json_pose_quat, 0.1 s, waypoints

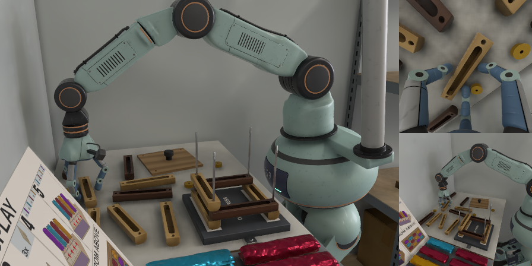R 605 -2 23, -1 0 -100, 99 14 -1, 55, tips 0 -36 146, 30 18 147, -30 18 146. Base. Camera 537 885 444, -26 -92 -31, -96 27 0
{"arm": {"position": [0.605, -0.002, 0.023], "rotation": [0.004, -0.656, -0.754, 0.004], "gripper": 0.055, "thumb": [0.000, -0.036, 0.146], "index": [0.030, 0.018, 0.147], "middle": [-0.030, 0.018, 0.146]}, "base": [0.000, 0.000, 0.000]}

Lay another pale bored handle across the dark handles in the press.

{"arm": {"position": [0.605, -0.001, 0.023], "rotation": [0.003, -0.660, -0.751, 0.003], "gripper": 0.023, "thumb": [0.000, -0.023, 0.146], "index": [0.021, 0.013, 0.147], "middle": [-0.021, 0.012, 0.146]}}
